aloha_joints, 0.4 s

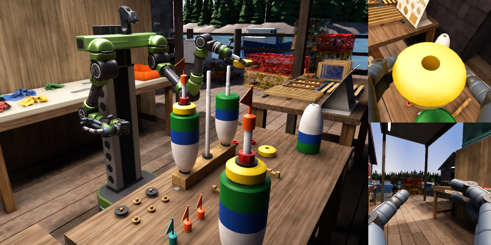R joints 0 -43 135 -102 -74 160, 173 -442 231, -39 -84 38, -87 47 13, 63, tips 0 -41 146, 12 39 146, -12 40 147. L joints -15 58 106 -21 -97 120, 712 202 514, 54 66 -53, 79 -61 5, 90, tips 0 54 145, 12 -53 147, -12 -54 146. Torso joints 438. Base. Camera 1427 -1177 726, -59 73 -34, 78 63 -1
[-0.263, 1.009, 1.848, -0.358, -1.689, 2.097, 0.71, 0.000, 0.054, 0.145, 0.012, -0.053, 0.147, -0.012, -0.054, 0.146, 0.008, -0.743, 2.356, -1.782, -1.290, 2.801, 0.50, 0.000, -0.041, 0.146, 0.012, 0.039, 0.146, -0.012, 0.040, 0.147, 0.438, 0.000, 0.000, 0.000]

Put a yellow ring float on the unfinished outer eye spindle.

[-0.366, 1.142, 1.646, -0.476, -1.642, 2.094, 0.60, 0.000, 0.036, 0.145, 0.012, -0.037, 0.147, -0.012, -0.038, 0.146, 0.007, -0.743, 2.356, -1.782, -1.292, 2.800, 0.50, 0.000, -0.041, 0.146, 0.012, 0.038, 0.146, -0.012, 0.040, 0.147, 0.438, 0.000, 0.000, 0.000]
